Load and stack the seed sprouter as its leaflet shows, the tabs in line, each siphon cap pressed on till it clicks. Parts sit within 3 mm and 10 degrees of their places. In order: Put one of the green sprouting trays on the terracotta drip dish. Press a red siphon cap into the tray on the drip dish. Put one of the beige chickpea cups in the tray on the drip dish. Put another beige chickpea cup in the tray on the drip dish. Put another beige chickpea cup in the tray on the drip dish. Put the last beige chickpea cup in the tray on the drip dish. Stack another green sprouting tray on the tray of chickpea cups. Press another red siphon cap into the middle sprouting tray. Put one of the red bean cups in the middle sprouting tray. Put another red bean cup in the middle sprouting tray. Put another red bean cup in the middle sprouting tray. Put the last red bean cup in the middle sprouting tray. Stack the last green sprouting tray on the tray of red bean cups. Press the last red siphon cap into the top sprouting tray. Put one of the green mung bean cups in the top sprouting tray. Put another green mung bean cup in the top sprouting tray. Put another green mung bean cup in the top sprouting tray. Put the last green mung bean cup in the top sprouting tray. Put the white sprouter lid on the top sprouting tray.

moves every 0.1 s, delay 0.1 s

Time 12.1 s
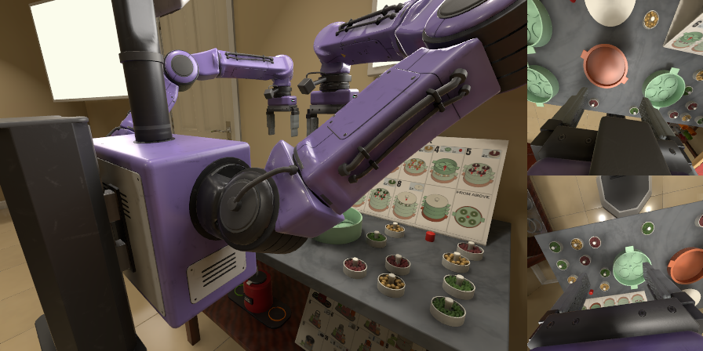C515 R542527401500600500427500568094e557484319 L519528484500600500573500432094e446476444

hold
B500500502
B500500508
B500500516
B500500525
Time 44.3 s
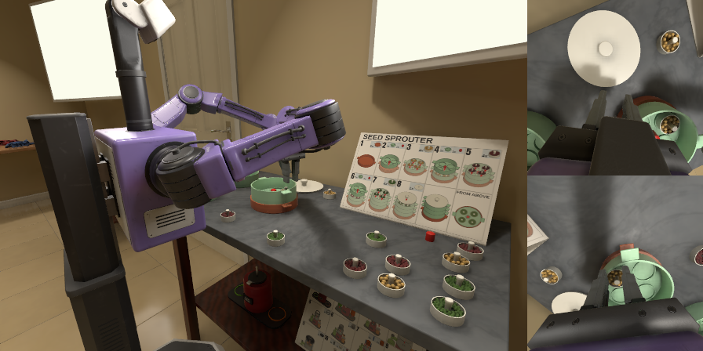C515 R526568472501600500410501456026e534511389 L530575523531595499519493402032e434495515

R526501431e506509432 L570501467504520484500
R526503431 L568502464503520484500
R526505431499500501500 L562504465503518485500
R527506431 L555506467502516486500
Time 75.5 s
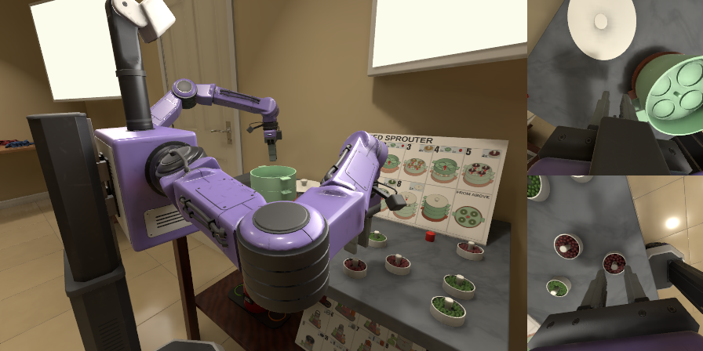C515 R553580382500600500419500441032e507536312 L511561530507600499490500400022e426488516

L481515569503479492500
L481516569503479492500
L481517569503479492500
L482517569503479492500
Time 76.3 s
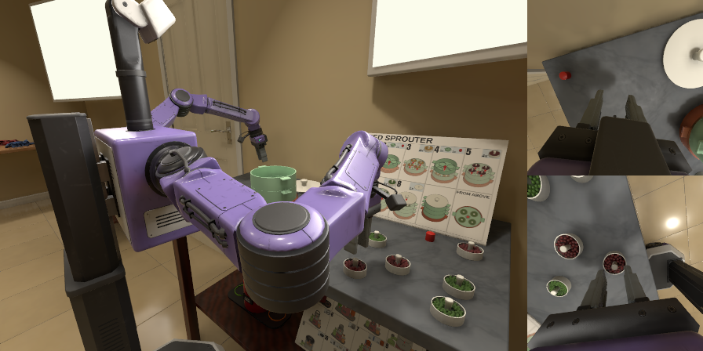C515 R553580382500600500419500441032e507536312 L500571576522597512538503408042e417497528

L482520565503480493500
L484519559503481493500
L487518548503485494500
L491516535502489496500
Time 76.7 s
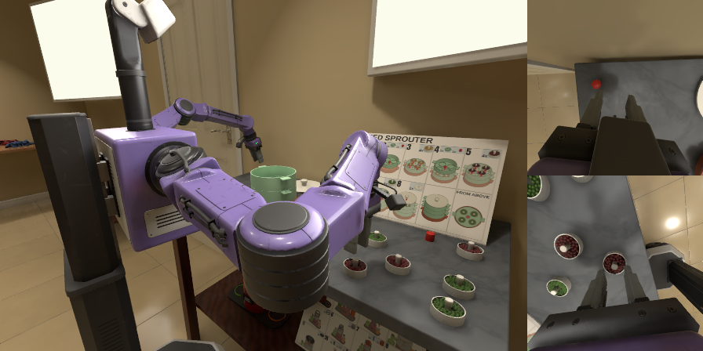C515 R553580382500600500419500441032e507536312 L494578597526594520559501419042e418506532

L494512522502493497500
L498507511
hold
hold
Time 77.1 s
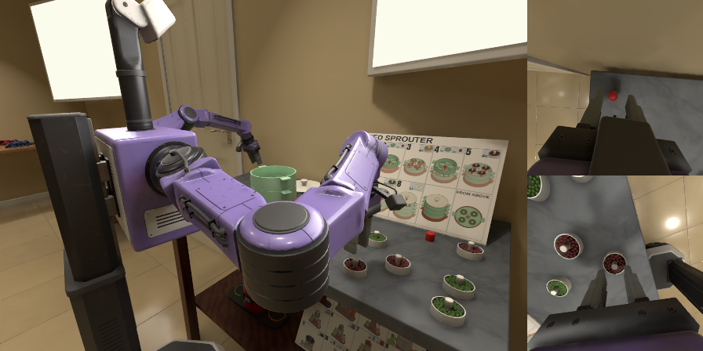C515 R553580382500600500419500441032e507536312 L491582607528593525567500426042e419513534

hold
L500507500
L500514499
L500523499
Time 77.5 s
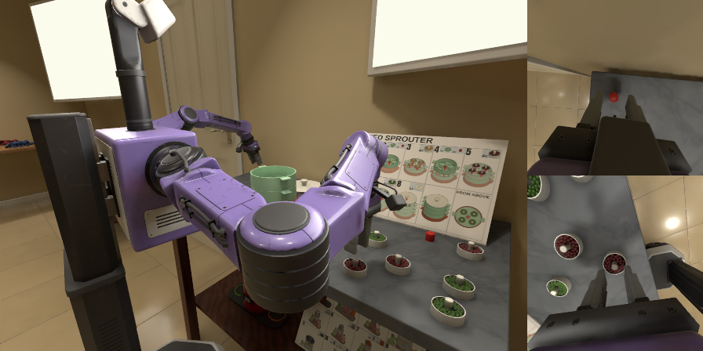C515 R553580382500600500419500441032e507536312 L491583607528593525567500426042e419513534

L500527499
L500525500
L500519500
L500511500
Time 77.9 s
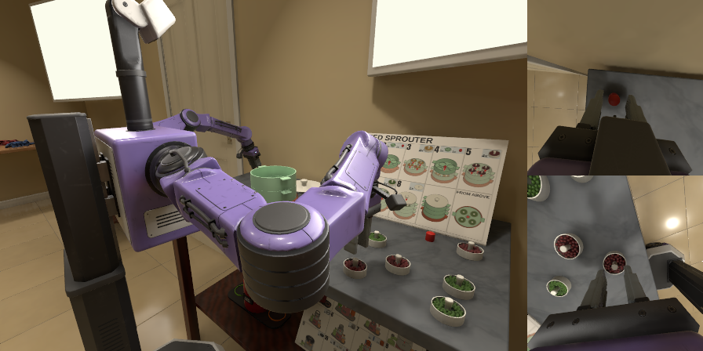C515 R553580382500600500419500441032e507536312 L491591607528593525567500426042e420516534

hold
hold
hold
L500501500500500500460
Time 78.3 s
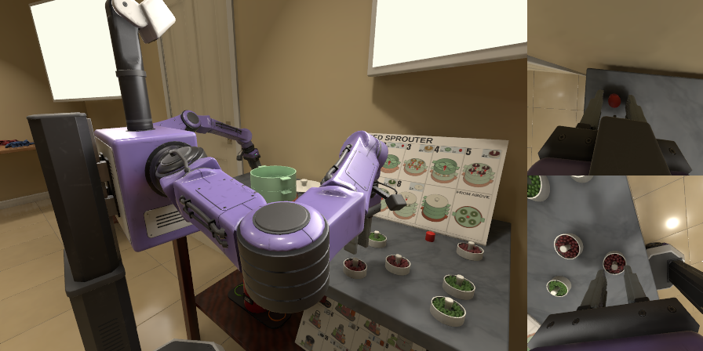C515 R553580382500600500419500441032e507536312 L491593607528593525567500426042e421518534

L500501500500500500460
L500500500500500500472
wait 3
L500498500
L500490498500501500500
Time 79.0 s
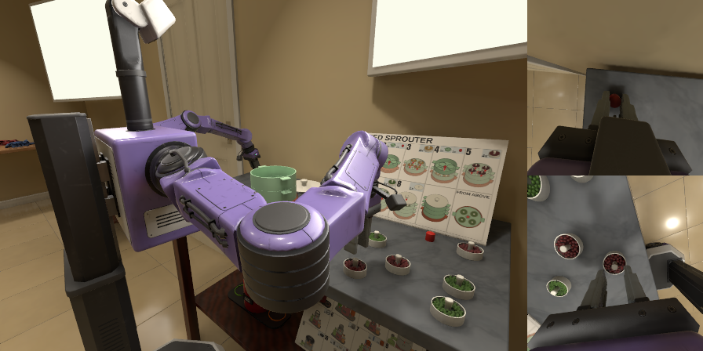C515 R553580382500600500419500441032e507536312 L491593607528593525567500426021e421518534

L501480493
L503468480500504500500
L506461464500508500500
L508459450500511500500e477453491
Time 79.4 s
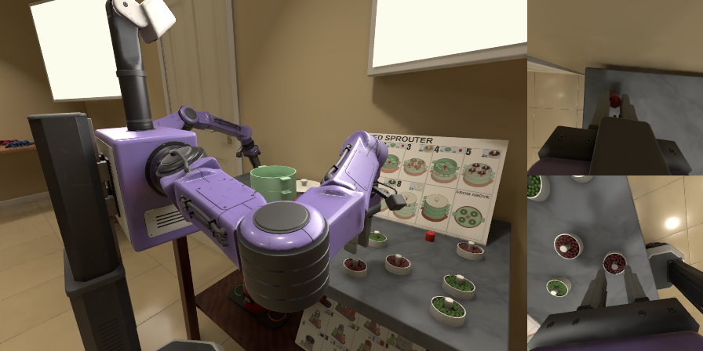C515 R553580382500600500419500441032e507536312 L492587603529592525565500424021e419513534

L510462440499513501500e476456489
L511466435499514501500
L512469432499515501500
L512472431499515500500
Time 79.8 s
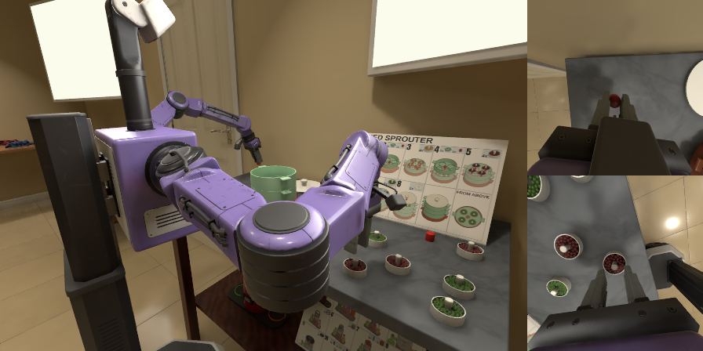C515 R553580382500600500419500441032e507536312 L495574584532592521554500416021e412498530

L512473430499515500500
L512475429499515500500
L512476429500515501500e491477483
L512478428500515501500
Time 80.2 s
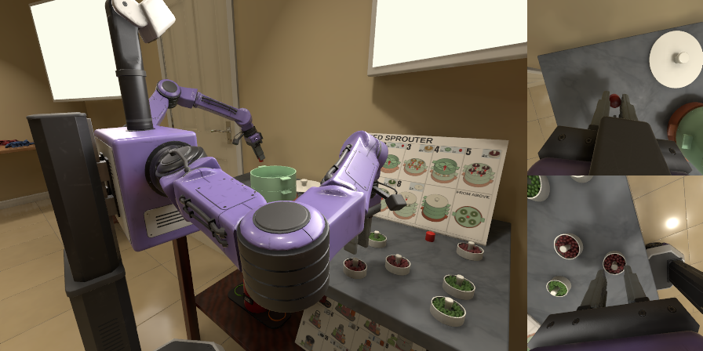C515 R553580382500600500419500441032e507536312 L499566562535592515539500408021e407487525

L512478428500516500500
L512479428499516500500
L513480428499516500500
L513482427499516501500
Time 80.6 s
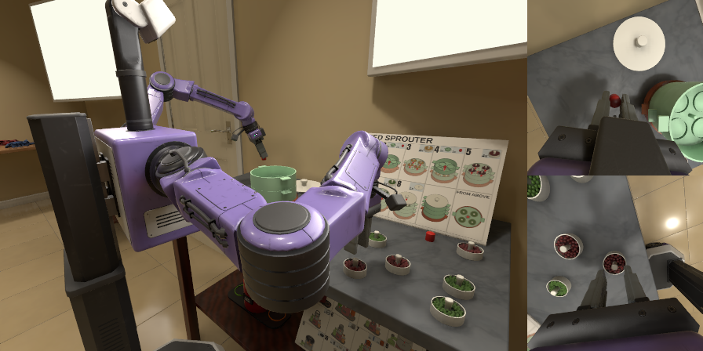C515 R553580382500600500419500441032e507536312 L503558539537592509523500403021e405480519

L513483426500516501500
L513485426500516500500e507490485
L512489426499516500500
L512495427499516500500
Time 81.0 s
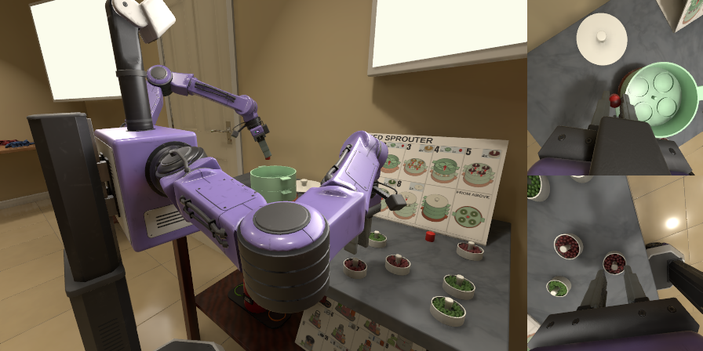C515 R553580382500600500419500441032e507536312 L507553515538593503505501400021e406475513

L512503430499515500500
L510518443499512500500
L507531460499509500500
L503534478
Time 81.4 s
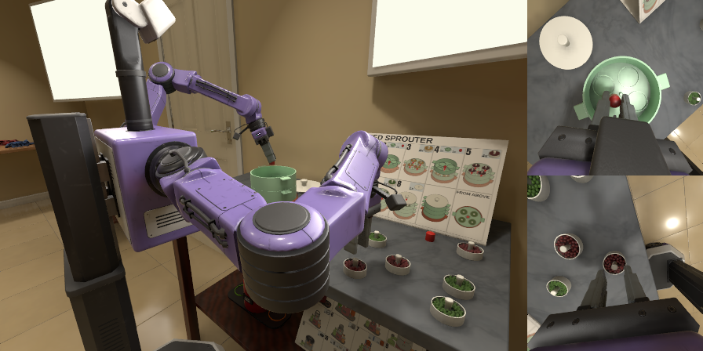C515 R553580381500600500419500441032e507536312 L510555493537593496489500401021e412474508

L501529491
L500518498
L500509500
L500503500
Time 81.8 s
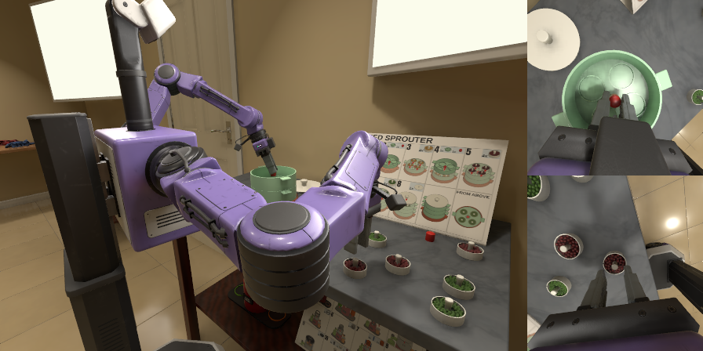C515 R553580382500600500419500441032e507536312 L511564490537593494486500401021e417475507

hold
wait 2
R500501500 L500501500
R500503500 L500503501
R500505500 L499506501
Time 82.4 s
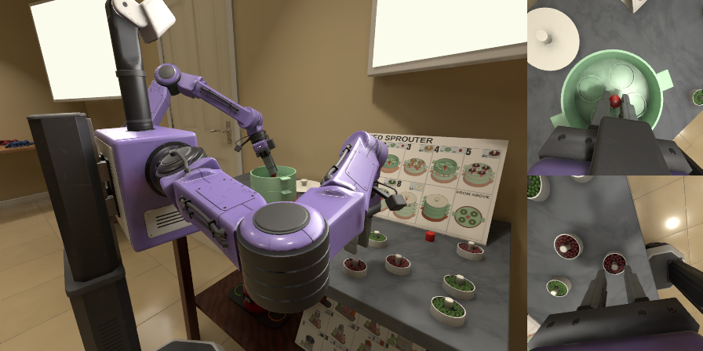C515 R553581382500600500419500441032e507536312 L511564490537593494486500401021e417475507

R501506500 L499507502
R501507500 L499507501
R500507500 L500507501
R500507500 L500507500
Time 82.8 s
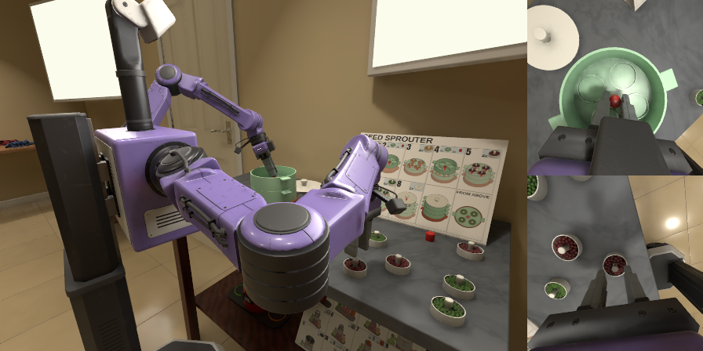C515 R553583382500600500419500441032e507537312 L511567490537593495486500401021e418476507

R500507500 L500507500
R500508500 L499507499
hold
L500507499
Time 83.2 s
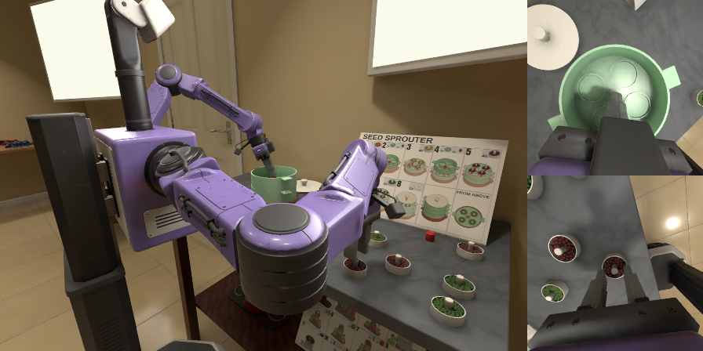C515 R553585382500600500419500441032e507537312 L511567490538592495486500401000e418476507

hold
L501501501500500500500
hold
hold
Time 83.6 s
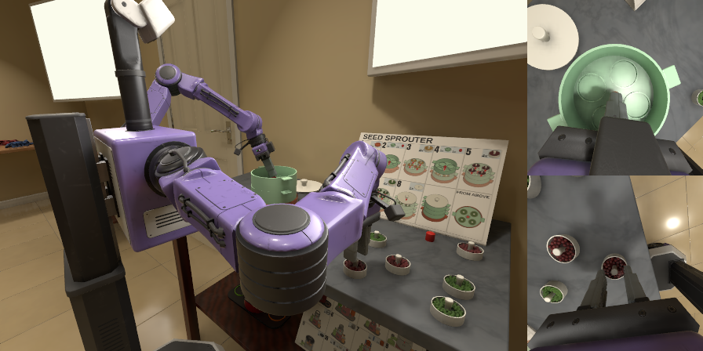C515 R553586382500600500419500441032e507537312 L511567490538592495486500401000e418476506

hold
hold
L500499500
L500498500500500500538
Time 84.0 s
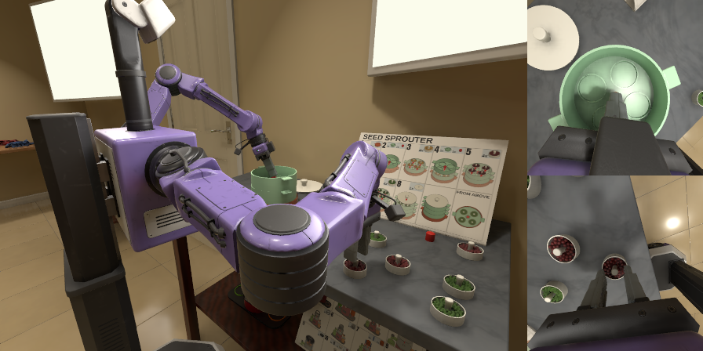C515 R553586382500600500419500441032e507537312 L511567490538592495486500401000e418476507

L500497500
hold
hold
L500500500
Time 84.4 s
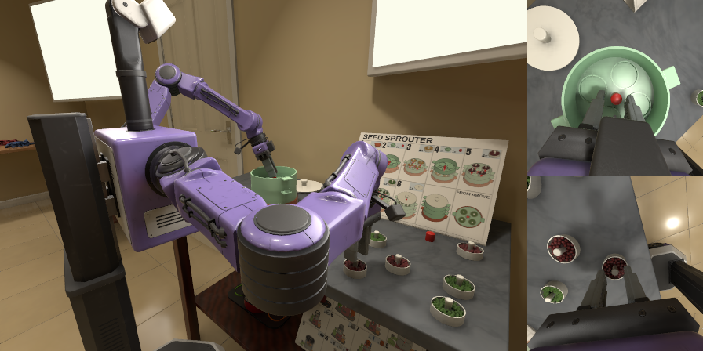C515 R553586382500600500419500441032e507537312 L511567490538592495486500401038e418475506

L501505499
L502510498
L502512497
L502511498
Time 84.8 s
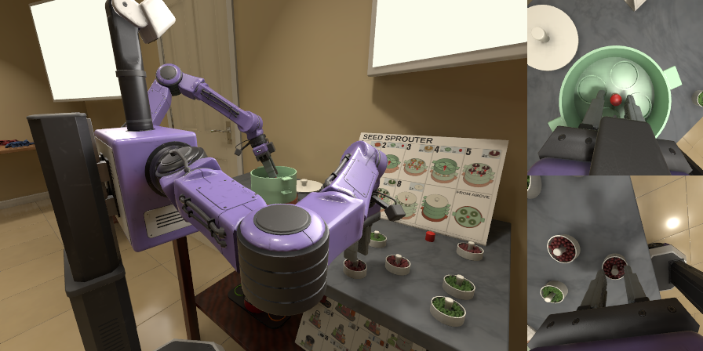C515 R553586382500600500419500441032e507537312 L511568490538592495486500401038e418476506

L501507499
L500504500
hold
hold
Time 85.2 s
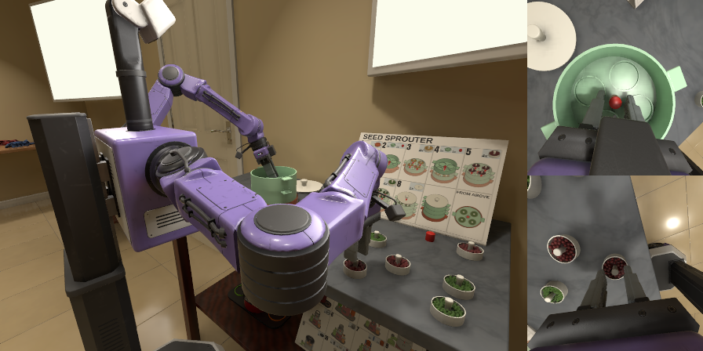C515 R553586382500600500419500441032e507537312 L512571489538592495486500401038e420476506

hold
L500499500500500500462
hold
hold
hold
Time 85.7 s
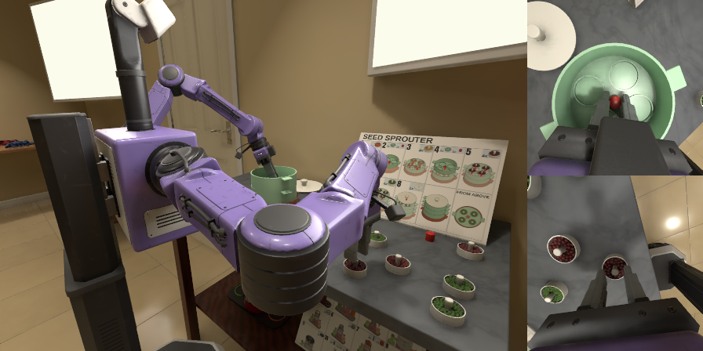C515 R553586382500600500419500441032e507537312 L512571489538592495486500401021e420476506

L499500500
L498500500
L497500500
hold
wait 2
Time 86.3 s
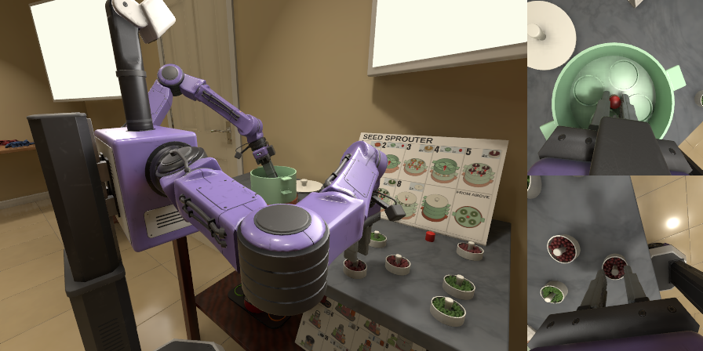C515 R553586382500600500419500441032e507537312 L511571489538592495486500401021e420476506

hold
R500502500 L500502500
R500505500 L500503500
R500507500 L500505501
R500508500 L500506501
R500508500 L500507501
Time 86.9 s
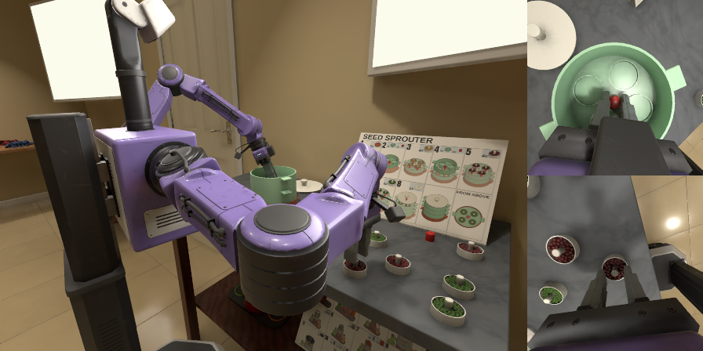C515 R553587382500600500419500441032e507537312 L511571489539592495486500401021e420476506

R500508501 L500508501
R500508501 L500510501
R501507501
L500510501
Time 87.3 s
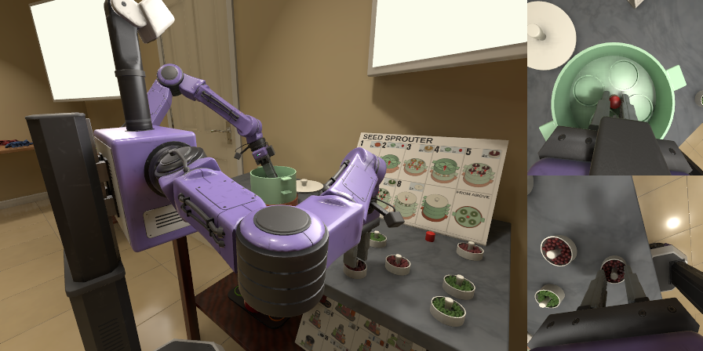C515 R553589381500600500419500441032e506537312 L511571489539592495486500401021e420476506

hold
hold
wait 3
R502501503
hold
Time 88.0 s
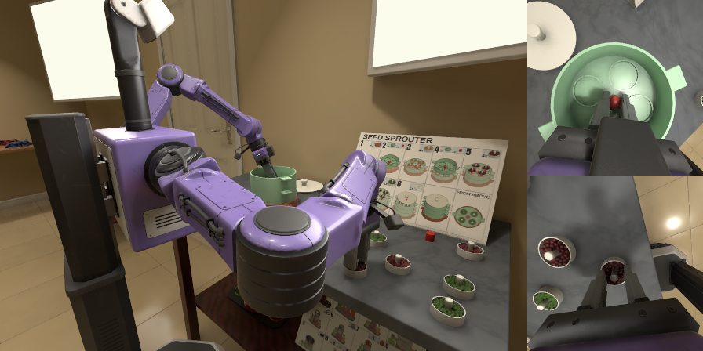C515 R553590381500600500419500441032e506537312 L511571489539592495486500401021e420476506

hold
hold
hold
R501500501500500500468 L500505501
L500501501500500502515
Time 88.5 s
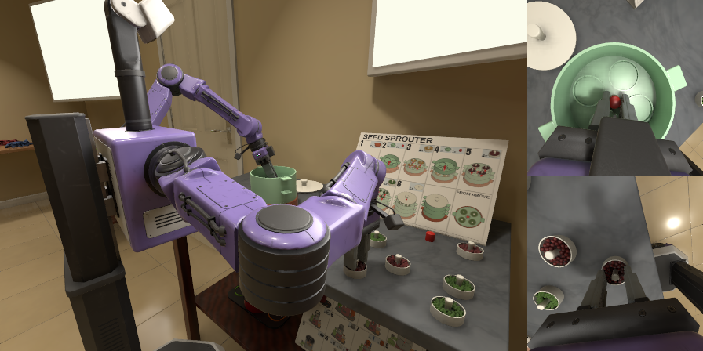C515 R553590382500600500419500441032e507537312 L511571489539592495486500401021e420476506

L500500501
hold
hold
hold
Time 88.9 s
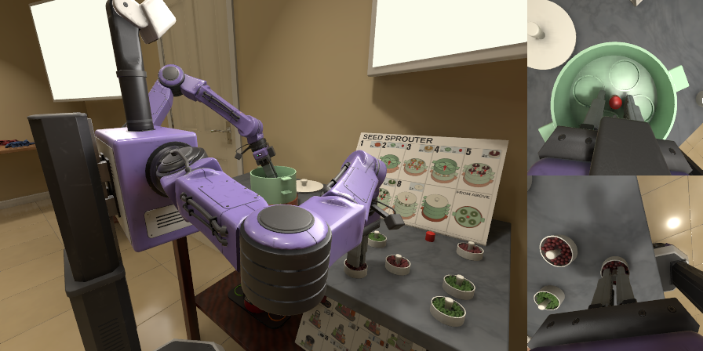C515 R553590382500600500419500441011e507537312 L511572490538592495486500401036e420476506

hold
R499499500 L500499500
R498492503 L500492500
R496483507 L499482499
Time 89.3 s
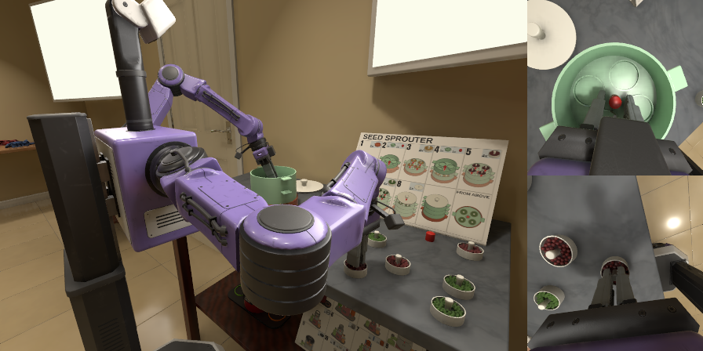C515 R553590382500600500419500441011e507537312 L511571489538592495486500401036e420476506

R490473520 L496467497500501501500
R483466534 L491458493501504502500
R477464546 L477462484502508506500
R473465553 L463473473504513509500e477490498
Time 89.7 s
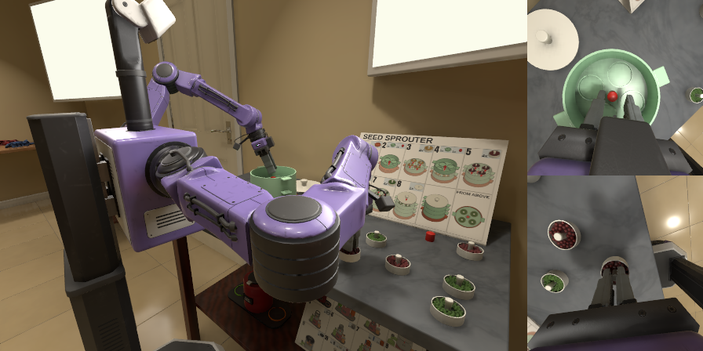C515 R550582389500600500419500441011e510535314 L510561488537593495484500401036e416474506

R472468556 L453486465505517512500
R471470557 L448494462505518513500
R470471558 L447500461505519514500
R470471559 L446505461505519514496
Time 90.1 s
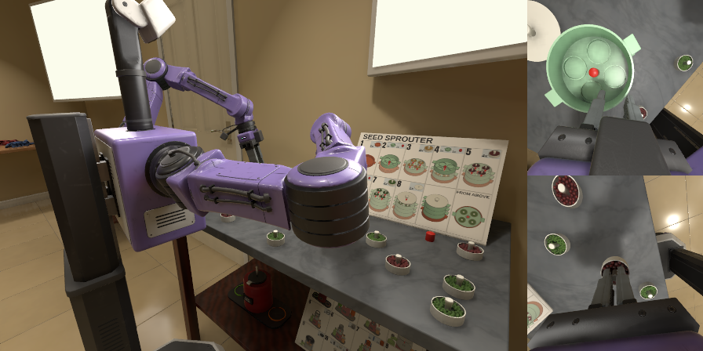C515 R541571407501600500419500441011e521527325 L495555477524597494467503406036e408470504

R470472560 L447512462505519514500
R470473560e521467555 L448521463505518514500e502496491
R470474560e516469558 L454534468505516513500e512499491
R470475560e512470560 L461544473504513511500e521501491
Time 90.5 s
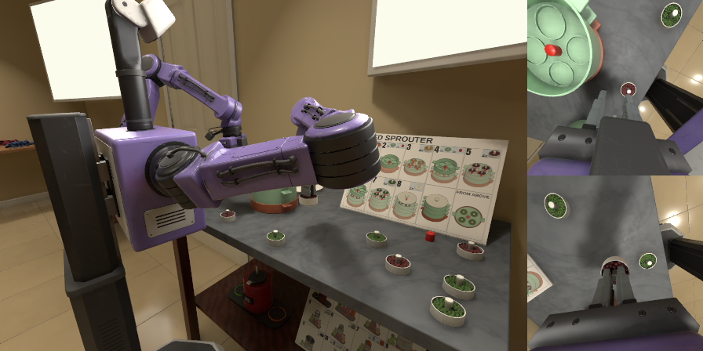C515 R531562427501600499419500441011e530515341 L478559465509600497448502414032e406468501

R470475561e507471561 L472549481503510508500
R470476561 L482547487
R469478562 L490538494500503502500
R468481562 L495528497
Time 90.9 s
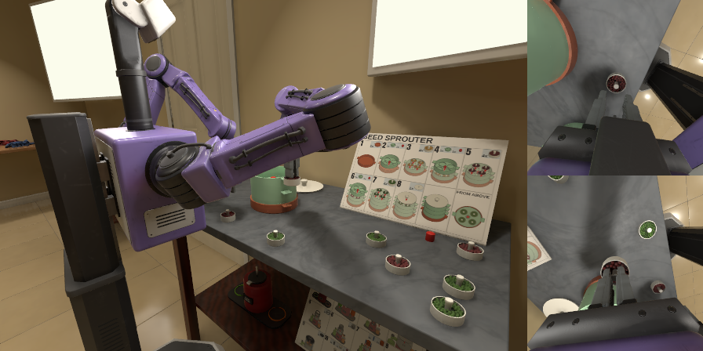C515 R522554446500600499419500441011e533505361 L469575459500600500439500420032e413468497

R468484563e488482564 L497516499
R469489563e486489563 L499508500
R472498557e486496558
R476508549e487501549
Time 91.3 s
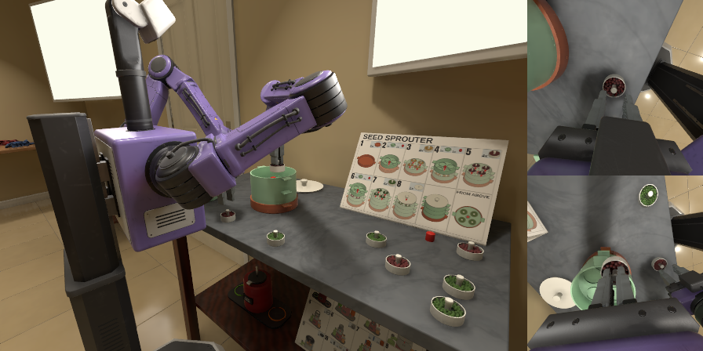C515 R512549467500600499419499441011e530498383 L468580458500600500439500421032e418470496

R484515534
R491518520
R497513509
hold
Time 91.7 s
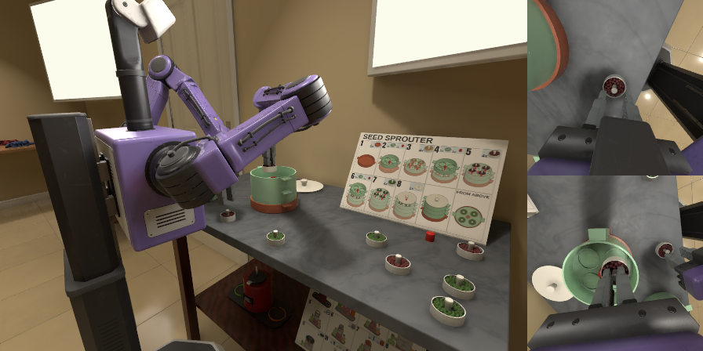C515 R506553478500600499419500441011e526499396 L468580459500600500439500421032e418470496

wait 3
R500500500
hold
R499500499
hold
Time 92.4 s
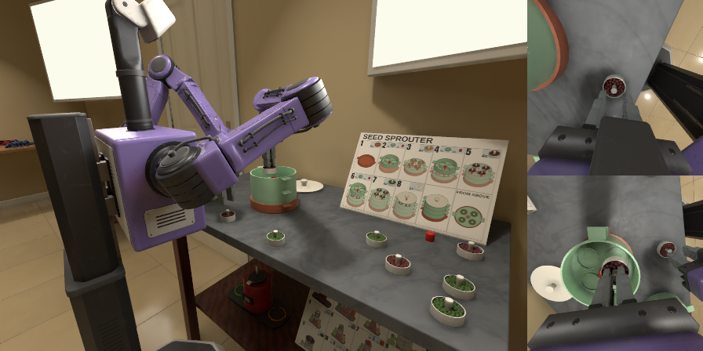C515 R506554478500600500419500441011e526500397 L468580458500600500439500421032e418470496

hold
hold
R499506499 L500506500
R499514499 L500513501
R499523498 L500521501
